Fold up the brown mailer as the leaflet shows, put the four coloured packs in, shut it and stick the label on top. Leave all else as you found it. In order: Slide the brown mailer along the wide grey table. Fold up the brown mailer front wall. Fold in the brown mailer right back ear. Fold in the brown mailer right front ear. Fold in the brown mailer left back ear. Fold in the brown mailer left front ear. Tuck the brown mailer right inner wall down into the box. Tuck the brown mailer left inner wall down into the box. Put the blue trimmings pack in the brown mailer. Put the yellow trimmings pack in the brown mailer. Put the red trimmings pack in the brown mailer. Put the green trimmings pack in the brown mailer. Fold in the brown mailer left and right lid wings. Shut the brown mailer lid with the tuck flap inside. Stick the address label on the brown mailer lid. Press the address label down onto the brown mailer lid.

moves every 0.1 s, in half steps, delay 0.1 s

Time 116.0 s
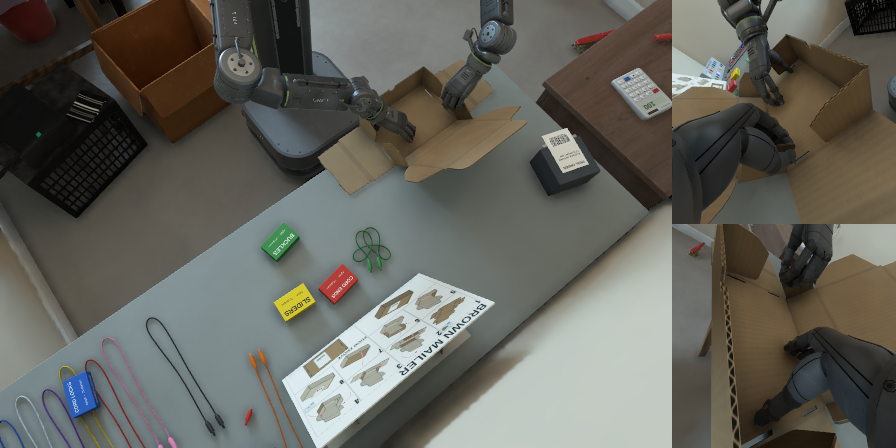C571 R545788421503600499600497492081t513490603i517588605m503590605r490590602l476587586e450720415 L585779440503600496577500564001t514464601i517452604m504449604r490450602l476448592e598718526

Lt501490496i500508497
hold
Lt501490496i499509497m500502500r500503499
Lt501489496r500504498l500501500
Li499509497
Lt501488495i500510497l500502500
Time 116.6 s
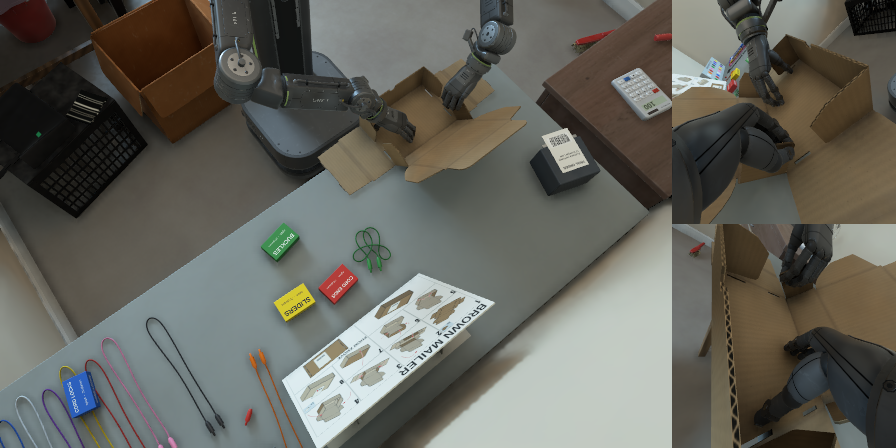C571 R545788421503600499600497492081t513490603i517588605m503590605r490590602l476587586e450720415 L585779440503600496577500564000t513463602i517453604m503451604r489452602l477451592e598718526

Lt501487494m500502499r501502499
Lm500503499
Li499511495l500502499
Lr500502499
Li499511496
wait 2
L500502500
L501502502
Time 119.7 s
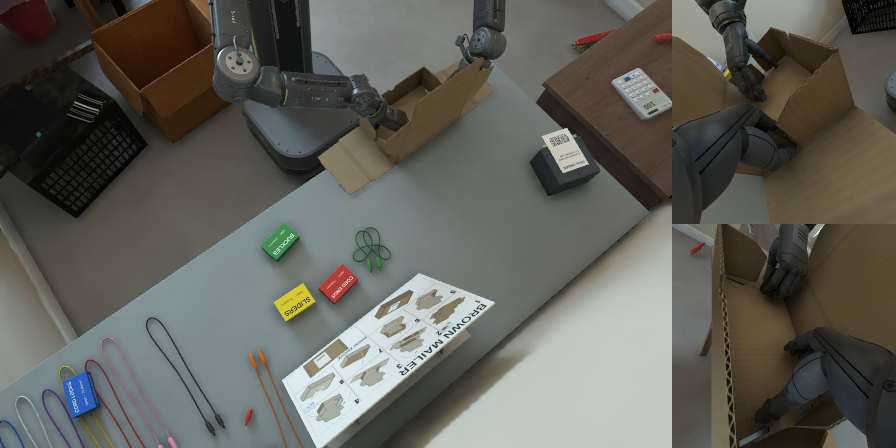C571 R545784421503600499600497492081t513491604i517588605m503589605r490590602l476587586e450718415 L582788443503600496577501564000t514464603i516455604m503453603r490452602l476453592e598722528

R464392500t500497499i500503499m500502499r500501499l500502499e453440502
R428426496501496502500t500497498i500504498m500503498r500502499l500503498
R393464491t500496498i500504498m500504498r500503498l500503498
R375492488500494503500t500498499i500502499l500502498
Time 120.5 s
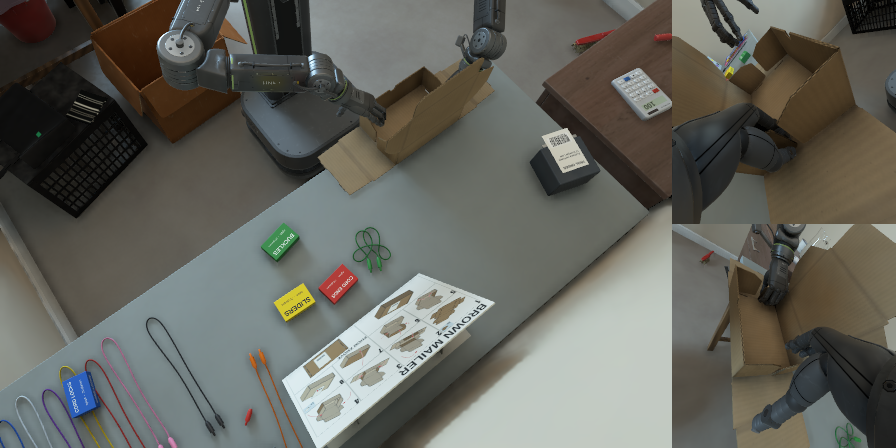C571 R515765418502600499600498496081t514485601i517591603m503594603r489595599l476592583e415710420 L582788443503600496577501564000t515464602i518454604m503453603r490453601l477454592e598722528

R366522480501492502500t499495497i501510494m500505497r500505497l500504497
R371534473502490499500t499499499i501505497m501500500r500499500l500501499
R383554463501484494500t499496497i501510494m500505496r500505497l500504496
R396570450502478490500i500505497m500500499r500500499l500501499
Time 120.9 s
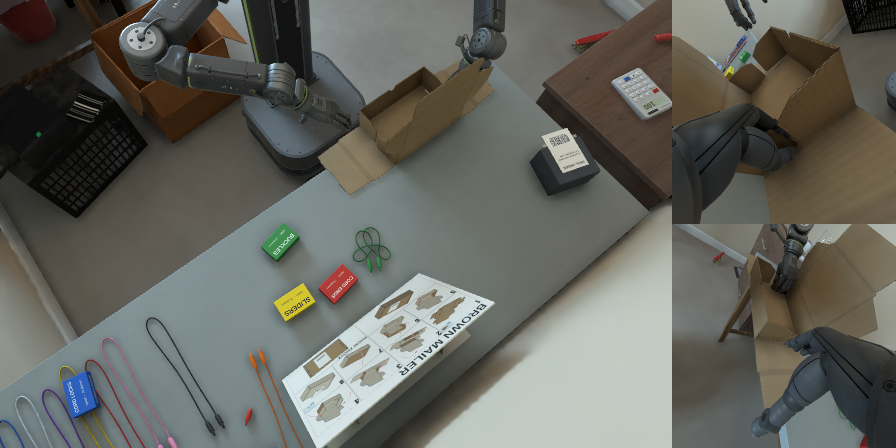C571 R496768414502600500600498500081t513481599i518595601m503598601r489598598l476594581e400714427 L582788443503600496577500564000t515464602i518454604m503453603r490453601l477454592e598722528

R407582442502476486500t499495496i500509493m500506495r500506496l499506495 Li499509497r499500500
R414590438502476483500t499497499i500502498m500501500r500500499l500501499
R429600447501480479500t500495496i500506494m500506496r500506496l499505495
R446608456501484473500t501492494i500510491m500509493r500508494l498507492
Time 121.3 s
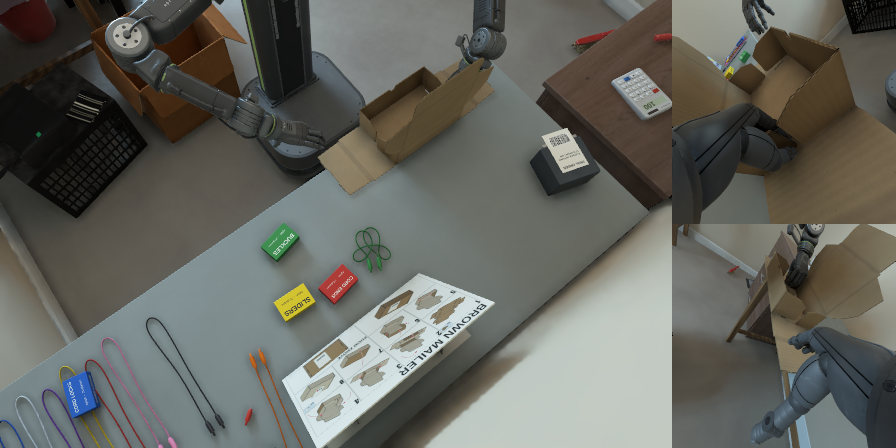C571 R478782404511599503598489514081t512477597i518599600m503602598r489601595l476598578e391719434 L582788443503600496577500564000t515464603i517454604m503453603r489452601l477454592e598722528

R469608471502490470500i500510491r500509493e526530479
R487604480502496470500t500496496r500506495e534538475
R505592491503498472500t500498497e535554480
R544568513502496478500e533564486
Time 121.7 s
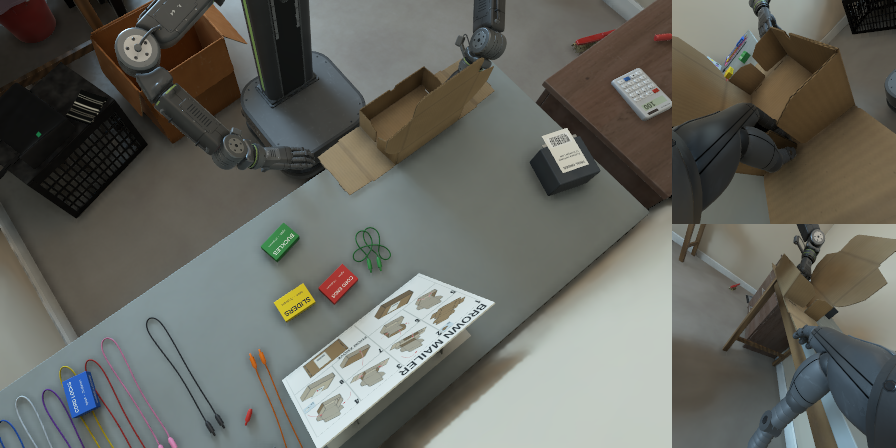C571 R473798399526596506594474520081t513470591i518609591m503610591r489610588l474605570e395723431 L582788443503600496577500564000t515464603i517454604m503453603r489452601l476454592e598722528

R575538532502492483500e531560491
R567496529500490490500e517536496
R538456513500488497500e503508500
R513422497498484507500e493482501
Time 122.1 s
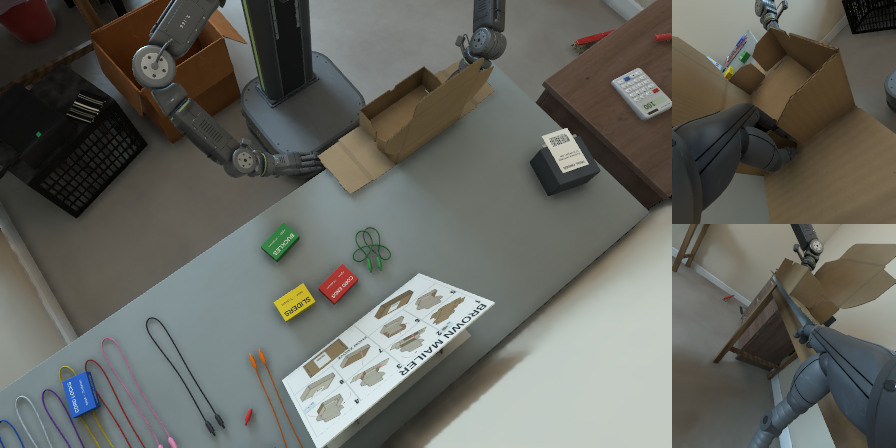C571 R482806403536593509590463523081t513469589i518610590m503610591r489611588l474605570e400733430 L582788443503600496577500564000t515464603i517454604m503453603r489452601l476454592e598722528

R506400488496478514500t500503503i500497502m500497502r500497502l501498502
R520392484494476515500t500504503i500496502m500499500
R539392481496478514500t500509506i500493504m500498501r500494505l502496505
R558398486498480510500t500518510i500489506m500495502
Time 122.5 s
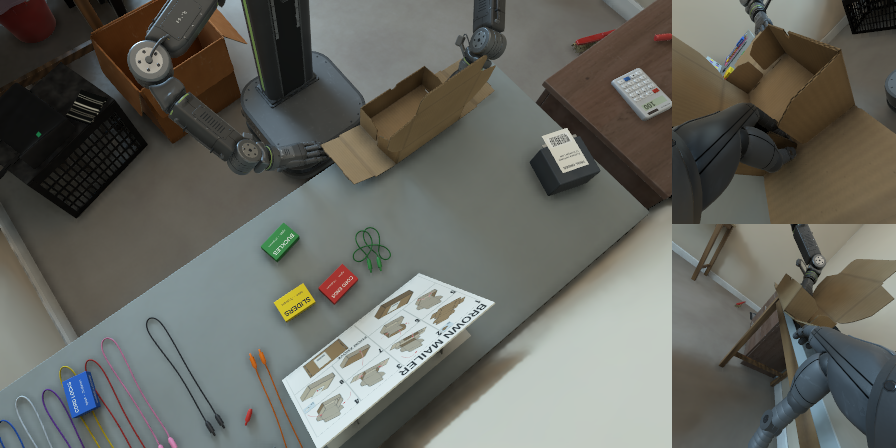C571 R484790401529595511588469535081t513471591i518607592m504608592r489608589l475603572e400728428 L582788443503600496577500564000t515465603i517454604m503453603r489452601l476454592e598722528

R569404493499482506500t500518510i500490505r500496503l501497504
R580414500500484500500t501523510i499488506m500493503r500497502
R588422504502486499500t501518506i500491504r500497502l501497502e562484465
R593434507500484497500t501518504i500491504m500495503r500497503l500497503
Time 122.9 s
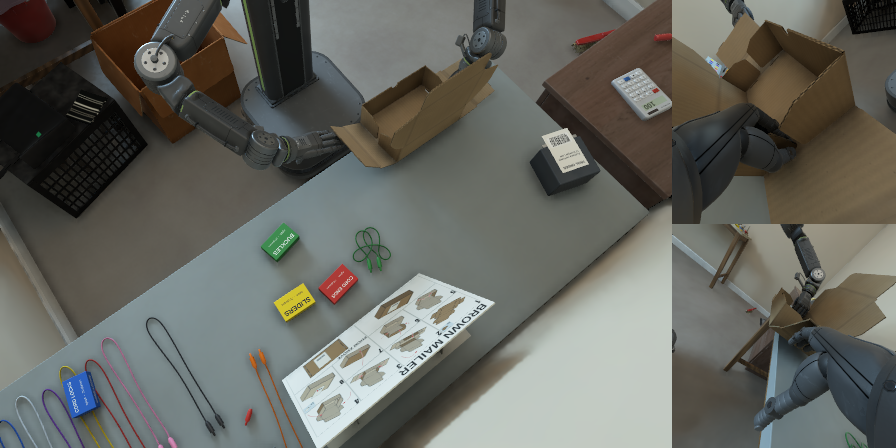C571 R496774400525596513585472544081t513494603i517594599m504601595r489603593l476600576e409726423 L582788443503600496577501564000t515465603i517455604m503453603r489452601l476454592e598722528

R600442512500484497500t500512502i500493503m500495503r500496504l500496503
R602452521502484496500t500513500i500492503m500494503r500494504l500496504
R597464527502486496500t501516499i500487504m500490505r500494504l500495504
R567478523t499475494i501508499m499500504
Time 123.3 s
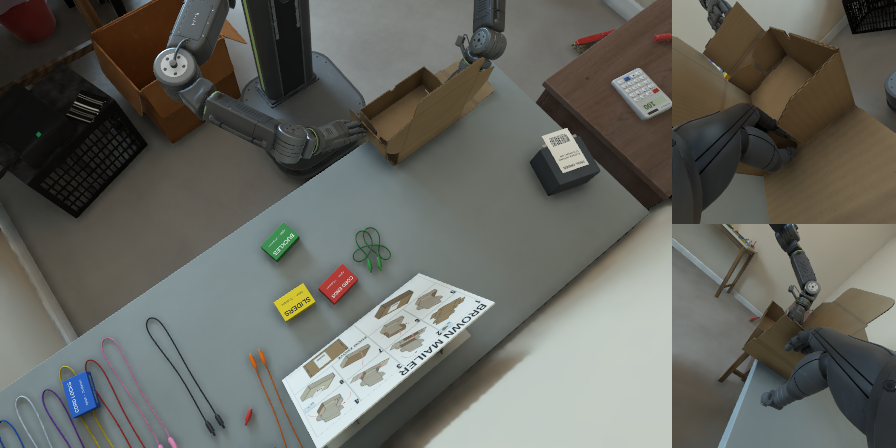C571 R510766402525596516581471551068t514510606i517585603m504594599r489599597l476596580e419725418 L582788443503600496577500564000t515465603i517455604m503453603r489452601l476454592e598722528

R537490514t499470495m499503504r500498501
Rm500504501
Rm500502500
Rm500502499
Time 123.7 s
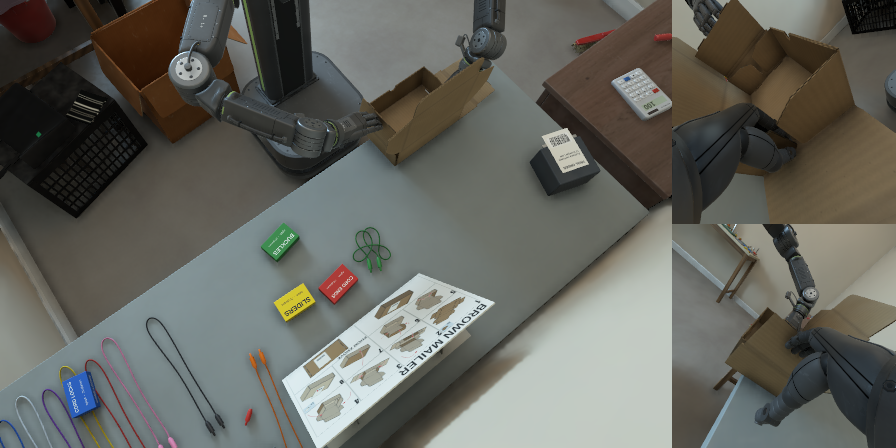C571 R518763405525595517578469554081t513487601i518592602m503593604r490595600l476592582e426725417 L582788443503600496577500564000t515465603i517455604m503453603r489452601l476454592e598722528

Ri500503499m500501500r500499500l500499501
R513498507497498505500t500501500i500502499m500499500r500498501l500498501
R531494516492496512500t500507502i499499500m500497500r500496502l500497502
R547492526486496521500t500517504i499493502m500494501l500497502e550468488
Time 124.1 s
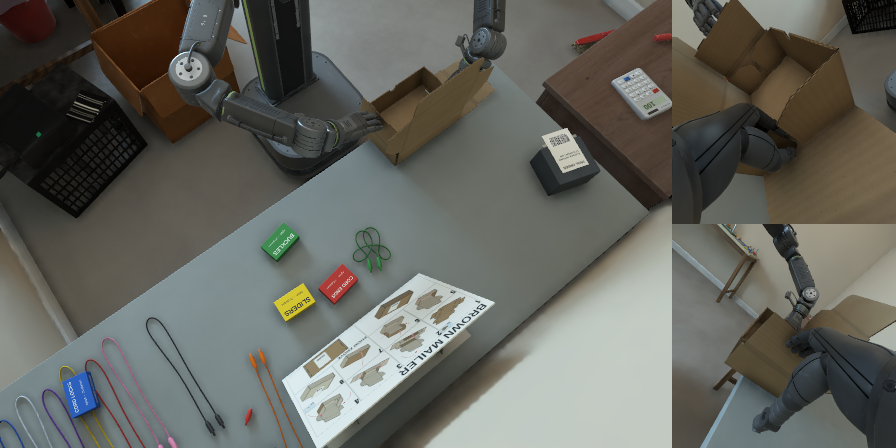C571 R519763405525595517578470554081t513485601i518593602m503593604r490594600l476591583e426725417 L582788443503600496577500564000t515465603i517455604m503453603r489452601l476454592e598722528

R554492531481498528500t500530504i499486504m500491502r500496502l500497502
R553498534478498530500t500527502i500488503r500497501
R550508534477500532500t501526501i500484504m500490501r500498500l500498501
R540512527482500525500t500481499i500506500m500503500
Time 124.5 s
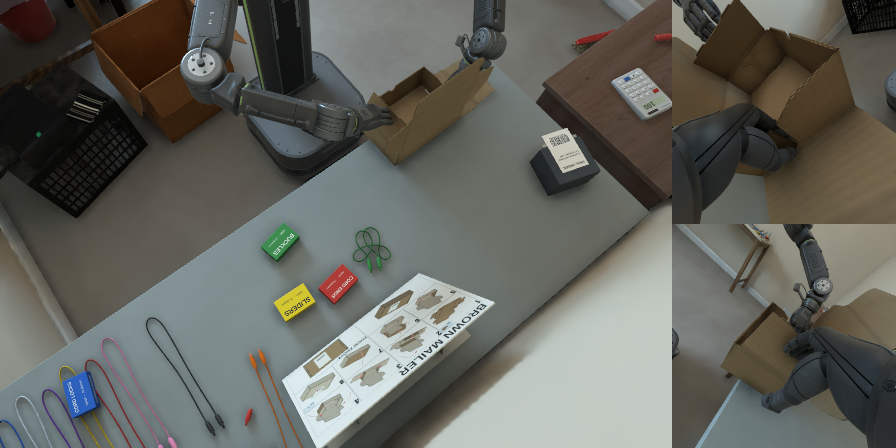C571 R526762409511599508580486558059t513511605i517581605m503585605r490588603l476588586e435719415 L582788443503600496577500564000t515465603i517454604m503453603r489452601l476454592e598722528

R524510517
R511504507495500507500t500475497r499503500
Ri500506498m500505499
Rt500496499i501505499
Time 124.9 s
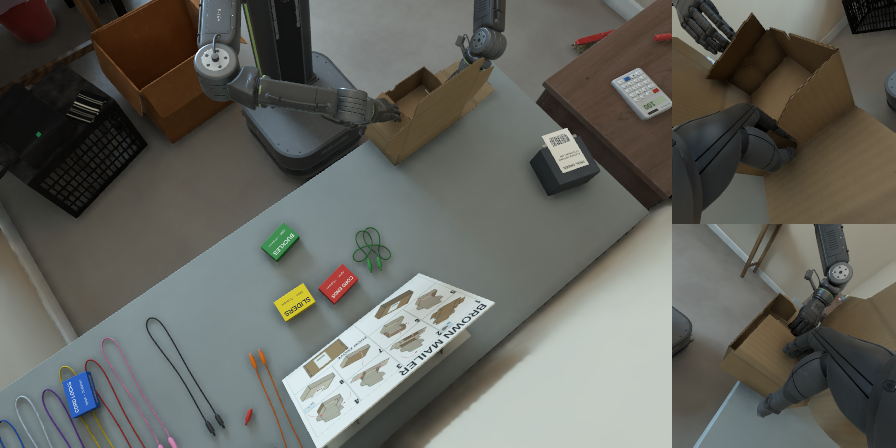C571 R530763412500600500581500558079t513494605i517585606m504585606r490588602l476586586e442716415 L582788443503600496577500564000t515465603i517455604m503453603r489452601l476454592e598722528

Rm500504500
R504506505500500503500t500503501i500499500m500501500r500497500l500501500
R516522513493500513500t500509502i500496501m500498500r500496500l501498502
R525538518485500523500t500517502i500492502m500496500r500493500l501494503
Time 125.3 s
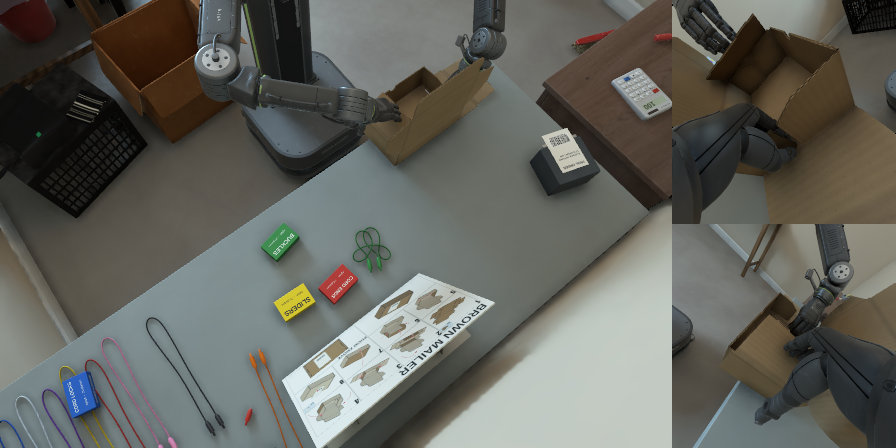C571 R531763413500600500581501558080t513493604i518585606m503586605r489587602l476587586e443716415 L582788443503600496577500564000t515465603i517454604m503453603r489452601l476454592e598722528

R525546518483500524500t500528501i500488502m500492501
R517546512487500516500t501526499i500490501m500493501
R511542507495500507500t502529495i499487500m500491501r500497500l500498501
R507536505502500496500t502521494i500489499m500492500r500497500l500498501
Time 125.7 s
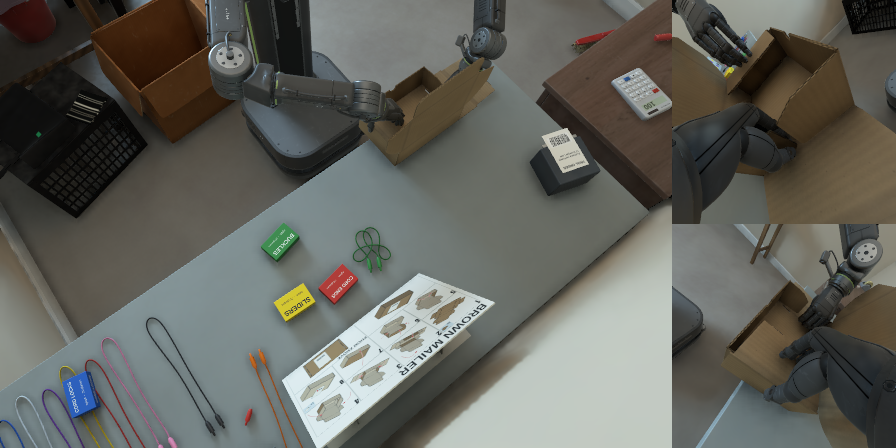C571 R534770415489599492580514558041t513522606i517570608m503579606r489581602l477581589e450716415 L582788443503600496577501564000t515464603i517454605m503453603r489452601l476454592e598722528

R507532505508500488500t500506497i500496498r500496500l500496502
R508534507512498483500t499496500i501519497m500499499r500498500l500490502e487530500
R511536504511498478500t500496500i501514497m500496500r500495500
R510530502505496478500t500495500i501498498m500491500r500486500l500491501
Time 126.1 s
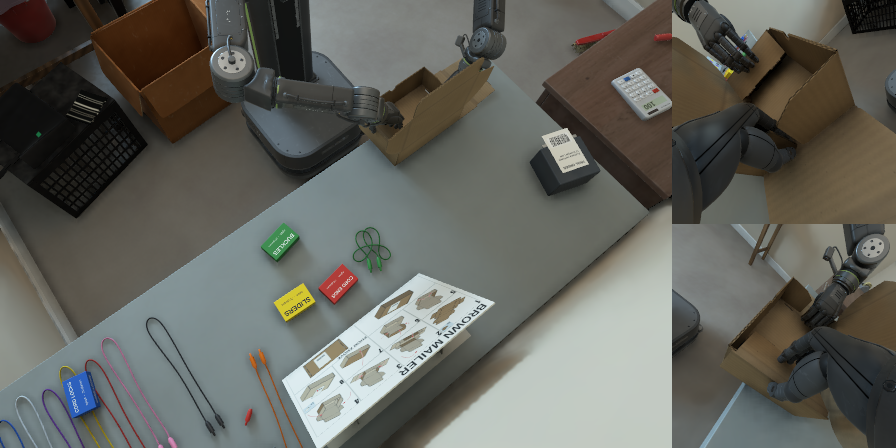C571 R535775416495600496581507559042t513519605i517574607m503572605r489577602l477573592e448720415 L582788443503600496577500564000t515465603i517455604m503453603r489452601l476454592e598722528

R505528496497494474500t501514497i500499500m500496500r500496500l500503500
R501530492490490472500t502525494i499497501
R499528486485488469500i499502501m500502500
R502526486484488467500t501522494i500497500m500498500r500501500l501500500
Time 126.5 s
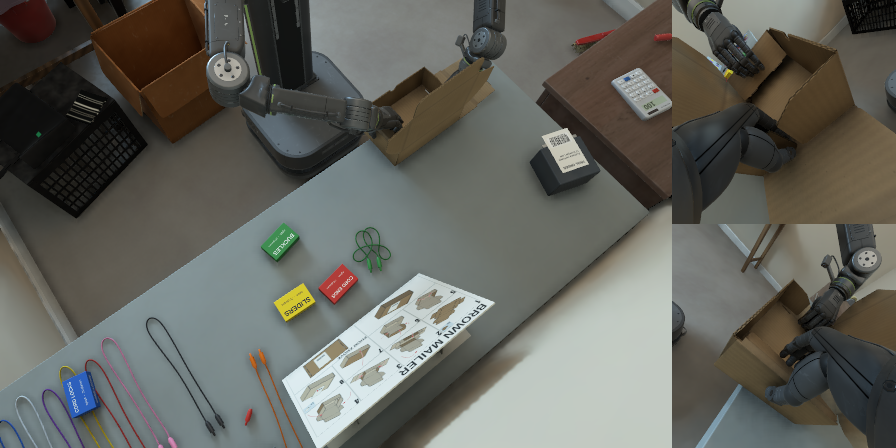C571 R536779415507600495579497561042t513518605i518574607m503569605r489571602l477573592e445724415 L582788443503600496577500564000t515465603i517455604m503453603r489452601l476454592e598722528

R504524486481486467500i500497500m500495499l500499500
R506520485481484467500i500495500m500494499
R506516485479484468500t499516495m500494499
R504514486482486471500t499517495i500494500m500494499r500499500l500499500
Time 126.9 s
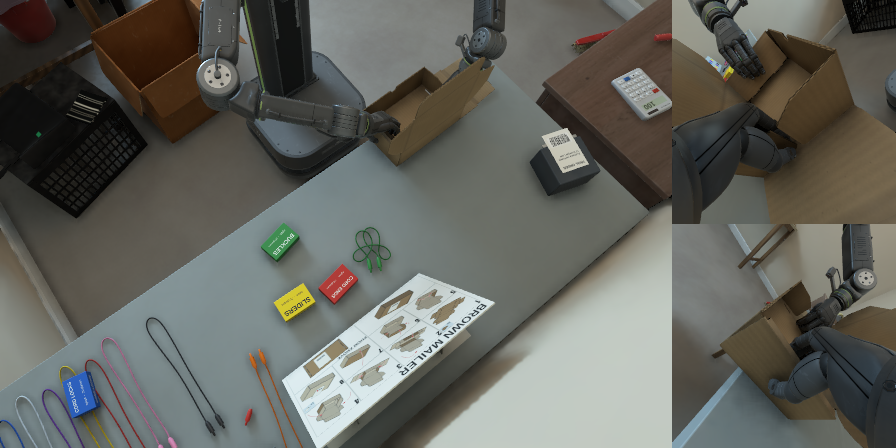C571 R536782413527595487572489568033t514525603i517572607m503568605r489572602l477573592e439729416 L583788443503600496577500564000t514465603i517455604m503453603r489452601l476454592e598722528

R502508490487490480500t500517495i500494500m500494499r500498500
R501504494t500516495i500493499m500494499l500498500
R500502497t500516494i500493498m500493498r500498500l500498500
R502500499t500516494i500493498m500493498r500498500l500498500 Li500506497l501500500
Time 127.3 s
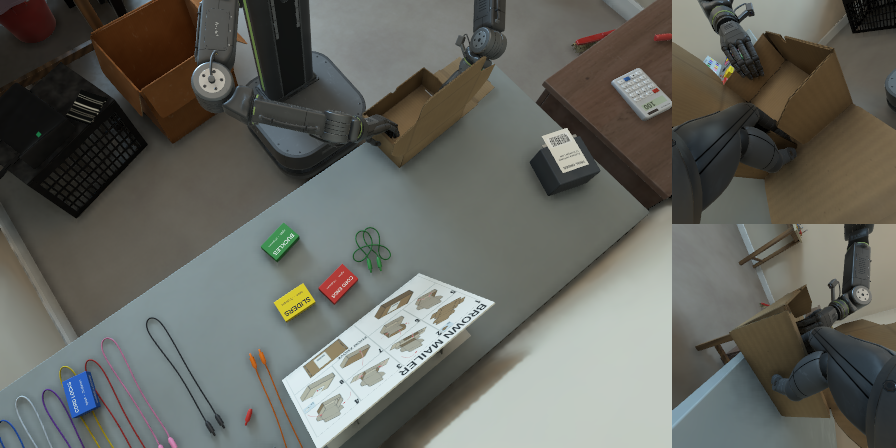C571 R536783410540590481566486574021t514532602i518567607m503564604r489570602l477571592e435733417 L583788443503600496577500564000t515465603i517456604m503454603r489452601l476455592e598722528

Rt501520492i500490497m500488497r500493500l500493500
Rt501520492i500491498
Rt501520491
Rt501522490i500492499r500498500
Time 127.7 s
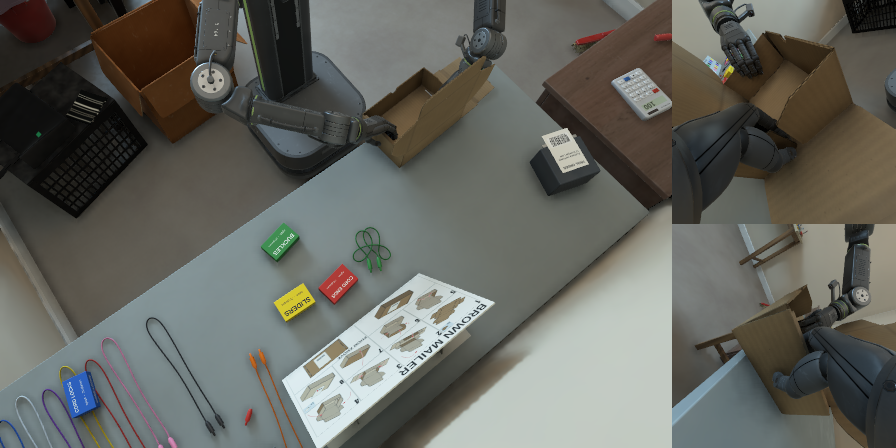C571 R536783410540590481566486574014t514535602i518562605m503560604r489564602l477565592e434733417 L583788443503600496577500564000t515465603i517455604m503454603r489452601l477454592e598722528

Rt501522489m501491498
Rt502524488i499491498m501489497r500497500l500498500
Rt502525487i499490497
Rt502526486m500489496
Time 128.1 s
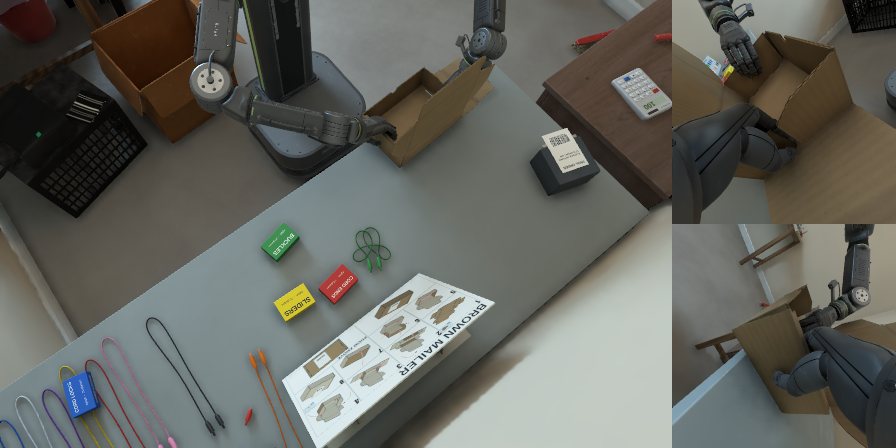C571 R535783409540590481566486574011t514536602i518560605m504558604r490562602l477564592e434733417 L583788443503600496577500564000t515465603i517455603m503454603r489452601l477455592e598722528

Rt502526485
hold
Rt503527485i500493499m500490497r500497500l500497500
R507496505
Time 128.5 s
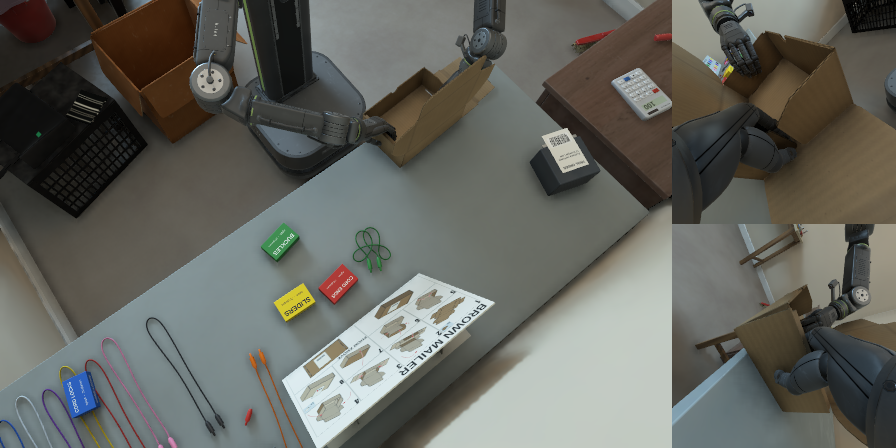C571 R535783409540590481566486574004t513538602i517555603m503554603r490560602l477562592e434733417 L583788443503600496577500564000t515466603i517455603m503454603r489452601l477455592e598722528

R507492505t503527484i500494498
Ri500493498m501490496
hold
Ri500494498
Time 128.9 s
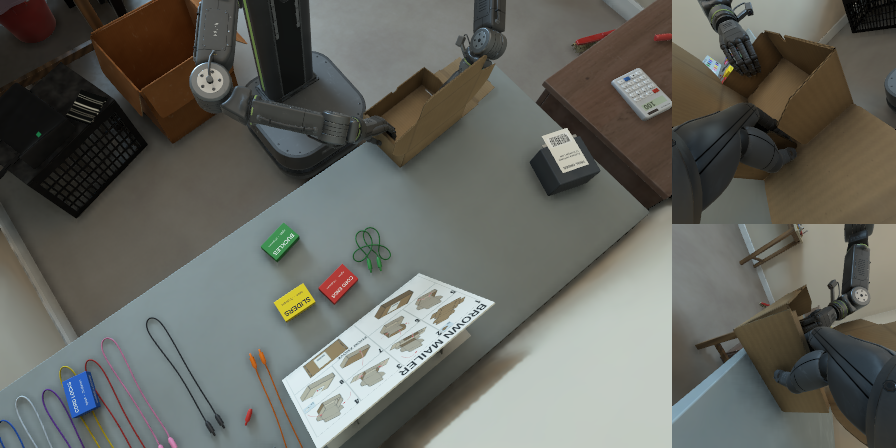C571 R535782409540590481566486574004t513538602i517555604m503554604r490557602l477559592e434733417 L583788443503600496577500564000t515466603i517455603m503454603r489452601l477455592e598722528

Rt502527484
Lt500483493i500505499
hold
R507498505t502527483m500489495
R507500505
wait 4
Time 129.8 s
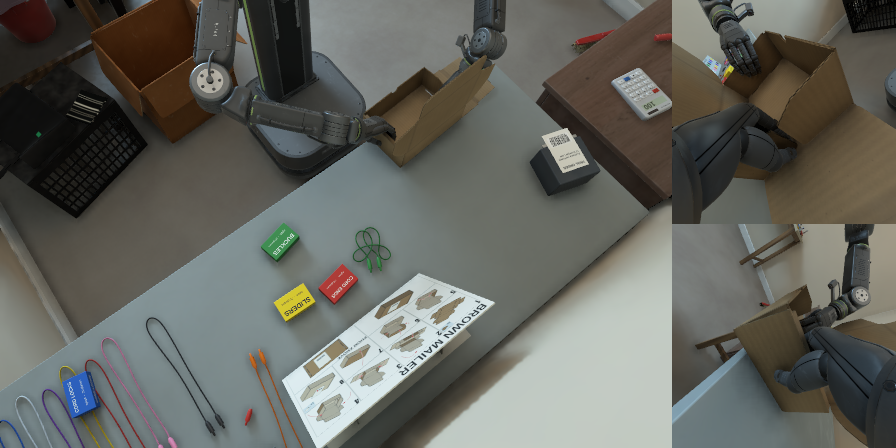C571 R535783409540590481566486574004t513539602i517555604m503554604r490557602l477559592e434733417 L583788443503600496577500564000t515466603i518456604m503454603r489452601l477455592e598722528

hold
R508504504500498497500t502524486i500496499m500490495e509498498
R510512502500496497500t500518491i501500500m500491496e513506500
R511518501502494499500t499514493i501502500m501493496
R511524501502494499500t499511495i501504501m501493497 Lt500482491
R513530500502494499500t502512494i500502500m500498500
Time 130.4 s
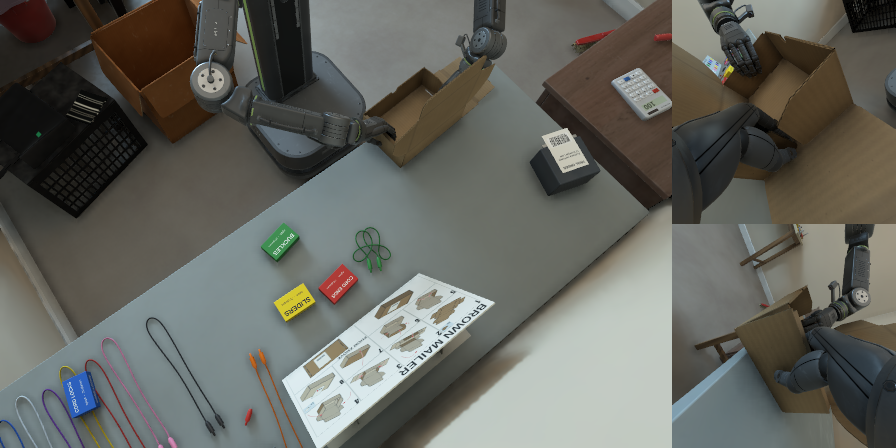C571 R535783409541590482565486575005t513538602i518557604m503554604r490557602l477559592e435733417 L583788443504600496577500564000t515466603i518455604m503454603r489452601l477455592e598722528

R512532498500494500500t502511496i500502501
R510526500m500500501
R508522501500496500500t502511496i500501500
Ri500501500
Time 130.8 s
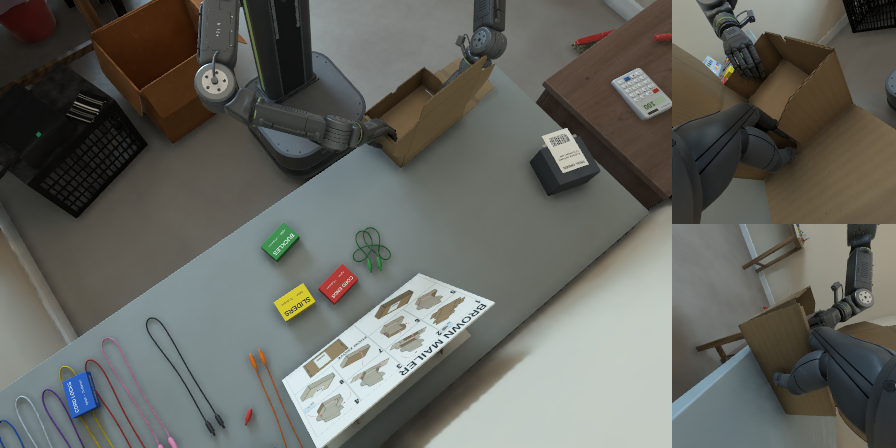C571 R536785409541590483563486577010t512535603i518561605m503553604r490557602l477559592e437735417 L583788443503600496577500564000t515465603i518455604m503454603r489452601l477455592e598722528

Rt502511496
hold
hold
hold
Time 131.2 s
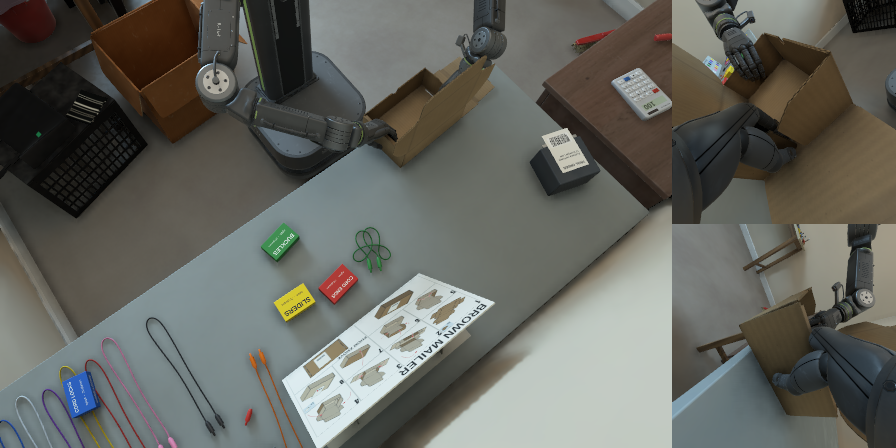C571 R536786409541590484562486577011t512534604i518562605m503553604r490557602l477559592e437735417 L583788443503600496577500564000t515465603i518455604m503454603r489452601l477455592e598722528

R504522499i500501500
R504524499t502511496
hold
hold
hold
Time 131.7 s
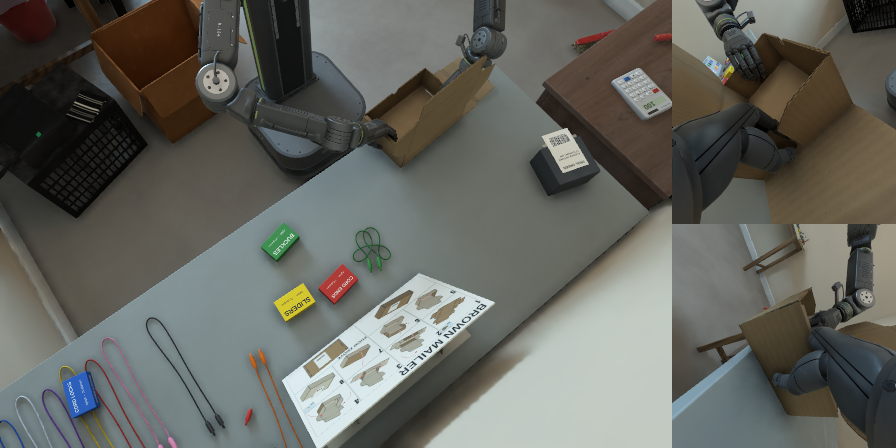C571 R536786409541590484562486577012t512534604i518563605m504553604r490557602l477559592e437735417 L583788443503600496577500564000t515465603i518455604m503454603r489452601l477455592e598722528

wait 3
R504524499
hold
hold
Rt501508498
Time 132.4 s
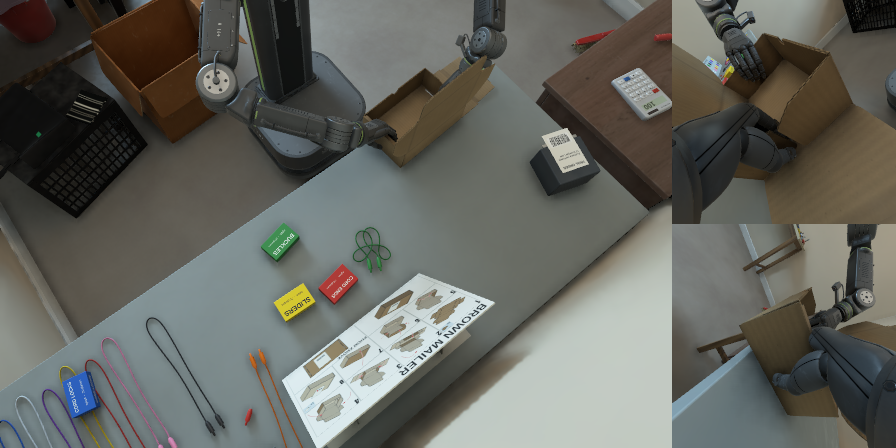C571 R536786409540590484562486577012t512534604i518563605m504553604r490557602l477559592e437735417 L583788443503600496577500564000t515465603i518455604m503454603r489452601l477455592e598722528

R504526499t500503499
Rt501500500
R504526499t500501500r500498500l500498500
R503526497m500499500l500497500
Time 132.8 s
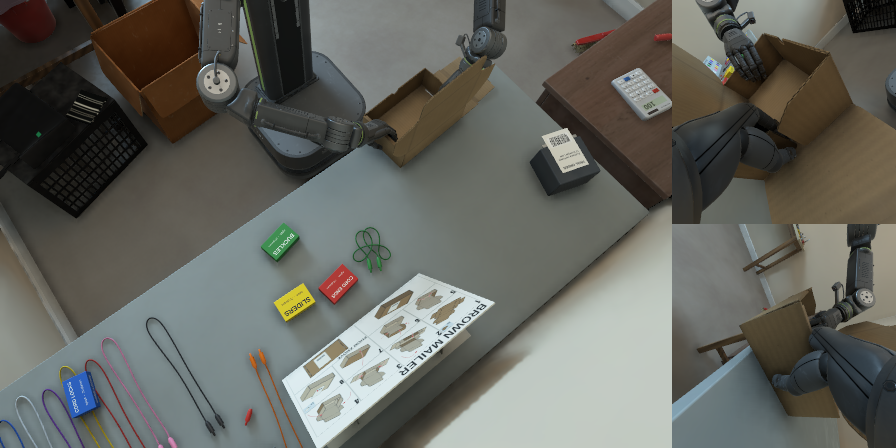C571 R537786409540590484562485577014t512532604i518563605m504553604r490557602l477559592e438735417 L583788443503600496577500564000t515465603i518455604m503454603r489452601l477455592e598722528

hold
hold
Rt501504498
Rt501505498
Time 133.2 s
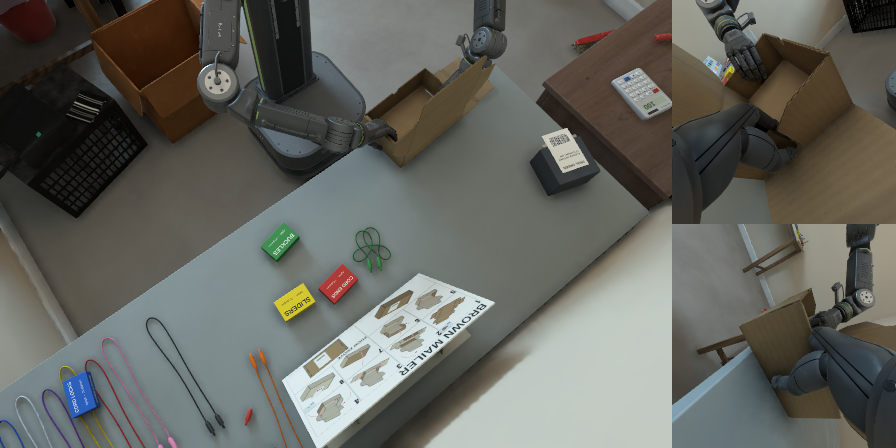C571 R537786410540590485562485577015t512531605i518563605m504552604r490555602l477557592e438736417 L583788443503600495577500564000t515465603i518455604m503454603r489452601l477455592e598722528

Ri500501500
Rt501506498
Rt501507498
hold
Rt501507498
